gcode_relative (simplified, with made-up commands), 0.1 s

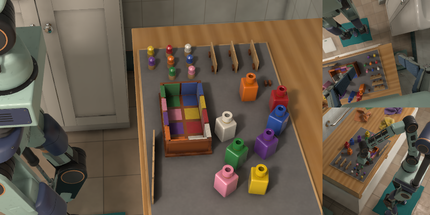R 349 255 263, 0 0 -100, 0 100 0, 138. Base. Camera 333 -856 1037, 5 65 -76, 100 -8 0

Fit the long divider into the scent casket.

G91 G1 X0.3 Y-9.1 Z-3.0 A0.0 B0.0 C-2.0 S98.0
